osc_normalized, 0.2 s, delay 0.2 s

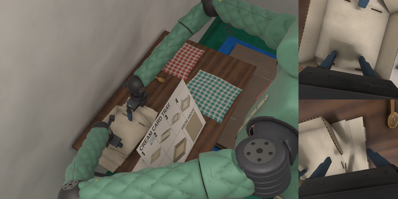R 695 -121 41, 0 2 -100, -9 -100 -2, 110. L 711 77 17, -1 -34 -94, -100 5 -1, 70. Base. Camera 136 738 1534, 29 -51 -81, -87 -49 -1

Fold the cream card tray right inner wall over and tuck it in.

[0.003, 0.036, 0.017, 0.000, 0.000, 0.000, -1.00, 0.000, 0.002, -0.001, 0.000, 0.000, 0.000, -0.27, 0.000, 0.000, 0.000]
